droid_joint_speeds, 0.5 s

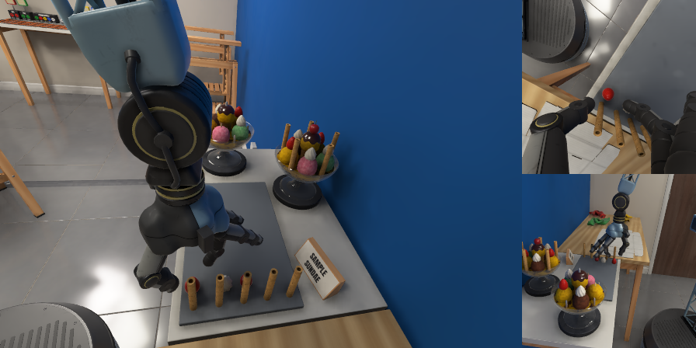R joints 20 39 0 125 -1 15 -34, 550 -174 77, 2 0 -100, 97 25 2, 48, tips 0 -37 176, 30 125 157, 0 35 178, -30 124 157. Torso joints 561. Camera 508 -415 462, 44 68 -59, 88 -46 12

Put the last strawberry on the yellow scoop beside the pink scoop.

[0.00, 0.16, 0.00, -0.03, -0.01, -0.13, 0.00, 0.81, 0.000, 0.014, 0.000, 0.000, 0.000, 0.000, 0.000, -0.013, 0.000, 0.000, 0.000, 0.000, 0.000]
